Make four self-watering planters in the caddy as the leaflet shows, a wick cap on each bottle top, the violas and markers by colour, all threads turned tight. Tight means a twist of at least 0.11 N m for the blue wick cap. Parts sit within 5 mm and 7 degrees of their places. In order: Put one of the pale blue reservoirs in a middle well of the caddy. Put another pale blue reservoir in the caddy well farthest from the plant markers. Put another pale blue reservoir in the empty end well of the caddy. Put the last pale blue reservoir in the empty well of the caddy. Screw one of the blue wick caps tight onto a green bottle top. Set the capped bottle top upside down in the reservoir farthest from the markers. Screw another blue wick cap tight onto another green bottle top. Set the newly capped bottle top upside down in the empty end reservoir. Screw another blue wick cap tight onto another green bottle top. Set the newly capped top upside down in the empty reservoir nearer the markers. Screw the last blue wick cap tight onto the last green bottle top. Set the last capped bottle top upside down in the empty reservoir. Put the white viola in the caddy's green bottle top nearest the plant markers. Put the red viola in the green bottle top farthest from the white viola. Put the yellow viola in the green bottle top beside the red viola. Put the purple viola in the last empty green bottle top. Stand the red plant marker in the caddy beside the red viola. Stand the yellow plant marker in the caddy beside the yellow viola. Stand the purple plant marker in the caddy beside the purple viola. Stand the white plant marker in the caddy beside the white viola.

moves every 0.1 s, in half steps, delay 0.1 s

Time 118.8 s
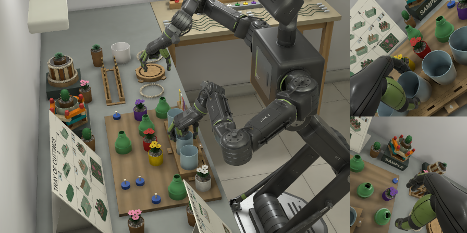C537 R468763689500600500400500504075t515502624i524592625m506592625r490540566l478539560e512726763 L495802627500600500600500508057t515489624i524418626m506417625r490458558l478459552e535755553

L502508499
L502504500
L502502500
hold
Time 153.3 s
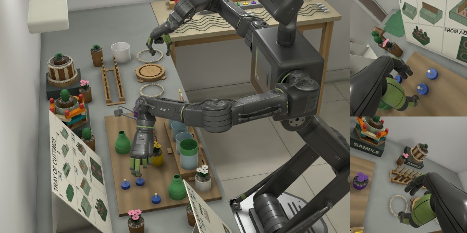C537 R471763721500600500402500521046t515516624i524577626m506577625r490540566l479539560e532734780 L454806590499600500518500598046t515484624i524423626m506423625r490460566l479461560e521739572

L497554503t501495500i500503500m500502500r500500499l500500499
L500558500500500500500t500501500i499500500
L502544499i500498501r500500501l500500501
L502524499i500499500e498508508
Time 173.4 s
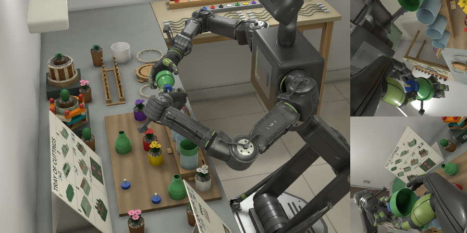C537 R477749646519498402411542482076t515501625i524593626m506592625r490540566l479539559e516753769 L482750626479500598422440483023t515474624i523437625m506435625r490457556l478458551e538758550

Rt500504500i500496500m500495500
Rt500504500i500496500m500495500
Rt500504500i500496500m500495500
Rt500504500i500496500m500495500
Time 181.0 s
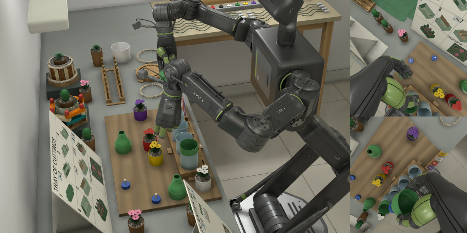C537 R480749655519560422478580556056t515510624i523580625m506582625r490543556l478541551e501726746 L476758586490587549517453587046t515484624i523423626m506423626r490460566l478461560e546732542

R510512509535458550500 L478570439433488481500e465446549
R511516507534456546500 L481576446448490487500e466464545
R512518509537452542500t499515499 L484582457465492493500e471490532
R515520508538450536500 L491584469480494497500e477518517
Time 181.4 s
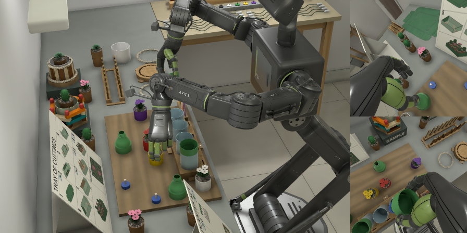C537 R482753658514584448434547559056t515510624i523580625m506582625r490543556l478541551e501719742 L472775572499600506507494600046t515484624i523423626m506423626r490460566l478461560e539720551

R513520507539448533500 L498584485492498498500e482534506
R513522507538444528500 L501570494
R512522509537442524500 L502550499
R514528512532442518500 L501528502
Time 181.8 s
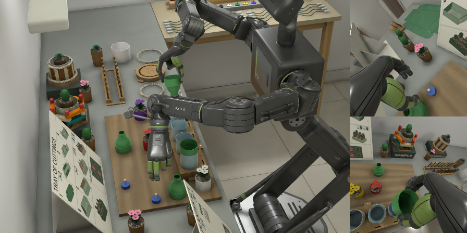C537 R484759660507598480407514534056t514510624i523580625m506582625r490543556l478541551e501716738 L471792568501600501505499600046t515484624i523423626m506423626r490460566l478461560e535725553

R514536512525444515500 L501508502
R510550511518452509500
R508566508511464505500
R507578506506480501500
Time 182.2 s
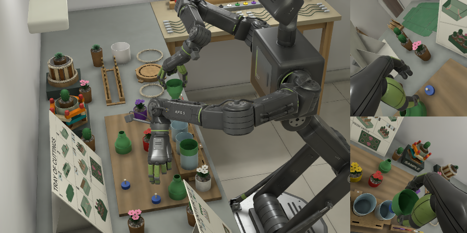C537 R485769663501600500400501498056t514510624i523580625m506582625r490543556l478541551e500719740 L471794568500600501505499600046t515484624i523423626m506423626r490460566l478461560e535727553

R503584503502492500500 L502498500498500500500
R502572500502498500500
R504552501
R504528501
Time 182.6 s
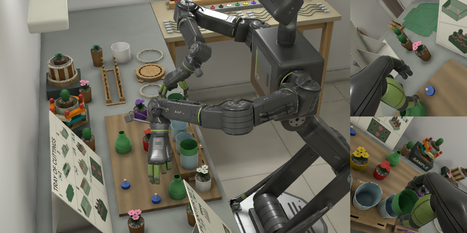C537 R486785664501600502400501491056t514510624i523580625m506582625r490543556l478541551e498729741 L471794568501600500505500600046t515484624i523423626m506423626r490460566l478461560e535727553

hold
hold
R502498500
hold
R500500500
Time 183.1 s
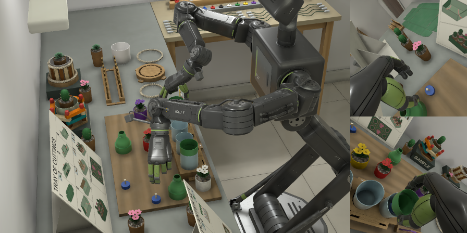C537 R486788664501600502400501491056t514510624i523580625m506582625r490543556l478541551e498731740 L471794568501600500505500600046t515484624i523423626m506423626r490460566l478461560e535727553

R497502497500500502500
R497504495
R499504498501500502500
R499506498
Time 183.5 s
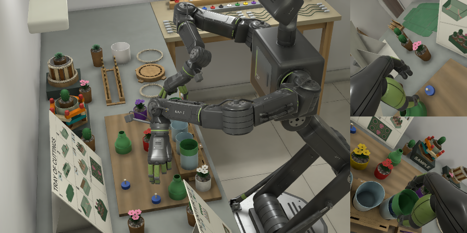C537 R485789663500600502400500491056t514510624i523580625m506582625r490543556l478541551e497731740 L471794568501600500505500600046t515484624i523423626m506423626r490460566l478461560e535727553

R500508498e499496498
R502508500e500496500
R504506501e499504498
R502508500
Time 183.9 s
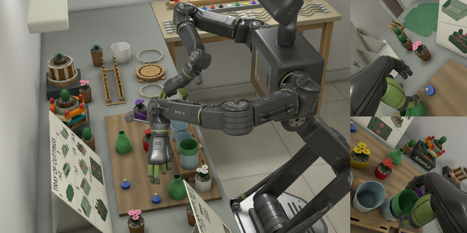C537 R485791663499600503400499491056t514510624i523580625m506582625r490543556l478541551e497731739 L471794568501600500505500600046t515484624i523423626m506423626r490460566l478461560e535728553

R502510500
R501510502
R502508500
R502508500
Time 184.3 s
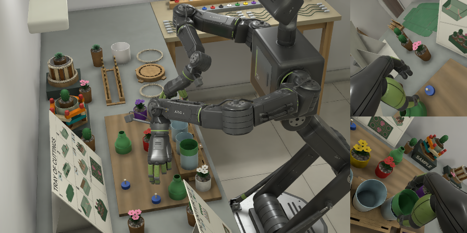C537 R484793663499600503400499491056t514510624i523580625m506582625r490543556l478541551e497733739 L471794568501600500505500600046t515484624i523423626m506423626r490460566l478461560e535727553

R502508500
R501506502
hold
hold
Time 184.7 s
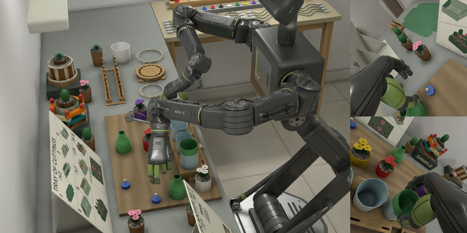C537 R484795663499600503400499491056t514510624i523580625m506582625r490543556l478541551e496734738 L471794568501600500505500600046t515484624i523423626m506423626r490460566l478461560e535727553

L496512501t500499500i500501500m500501500
L491528502500500502500t500493499i500504499m500504499r500500499l500500499
R502500500 L491546502t500499500i500501500m500501500r500499500l501500500
L496560501t500492499i500504500m500505499r500499499l501500499
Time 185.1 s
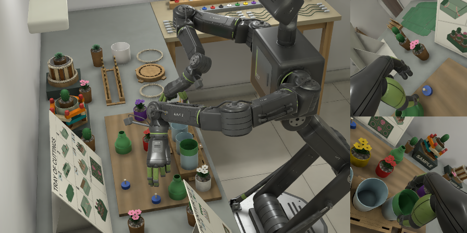C537 R484795663499600503400499491056t514510624i523580625m506582625r490543556l478541551e496734738 L470797568500600500505500600043t515482624i523424625m506424625r490460566l478461560e534729554

L500568500t499502500i500499500m500499500r500500501l501500500
L500568500e489530510
L502562500
L501550502
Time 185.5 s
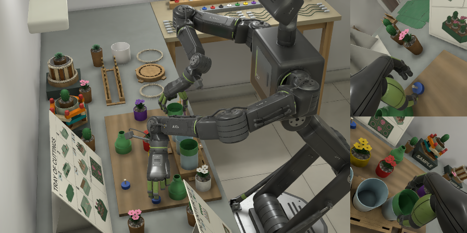C537 R484795663499600503400499491056t514510624i523580625m506582625r490543556l478541551e496734738 L469814568500600500505500600041t515481624i523425625m506425625r490460566l479461559e531736556

L502534500
L502518500
L502506500
hold
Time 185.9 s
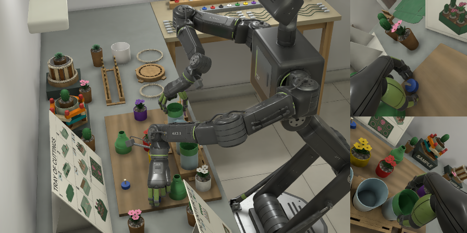C537 R485795663499600503400499491056t514510624i523580625m506582625r490543556l478541551e496734738 L469821568500600500505500600042t515481624i523424625m506424625r490460566l479461559e530741557

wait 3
Rt500508500i500498500m500496500 Lt500496500i500504500m500504500
Rt500501500i500499500m500499500
Rt500498500i500502500m500502500 Li500504500m500504500
Rt500496500i500504500m500504500 Lt500497500i500504500m500504500
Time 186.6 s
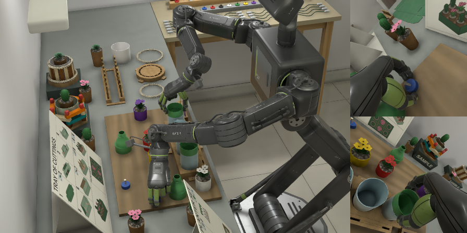C537 R485795663499600503400499491058t514508625i523580625m506582625r490543556l478541551e496734738 L469821568500600500505500600036t515478624i523428625m506428625r490460566l479461559e530741557

Rt500491500i500512500m500510500r500499502l500499501 Li500504500m500504500
Rt501491500m500510500r500497503l501498505 Lt500497500i500504500m500504500
Rt501496500m500506500r500499505l500499504 Lt500497500i500504500m500504500
Ri500502500r500499503l500499503 Li500504500m500504500
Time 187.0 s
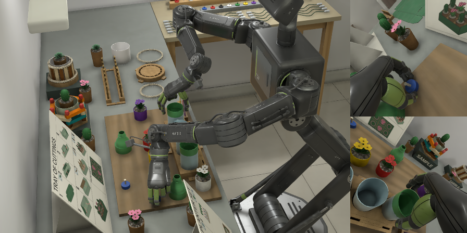C537 R485795663499600503400499491077t514500625i524592626m506592625r490541558l478540553e496734738 L469821568500600500505500600029t515476624i523432625m506432625r490460566l479461559e530741557

Rt500502500r500501505l501499505 Lt500502500i500504500m500499500
Rr500499505l501499504 Lt500501500i500499500m500501500
Rr500499505l501500504 Lt501491498i500502499m500504498r500500498l500500499
Lt502481496i499507498m500509497r500500497l500500497
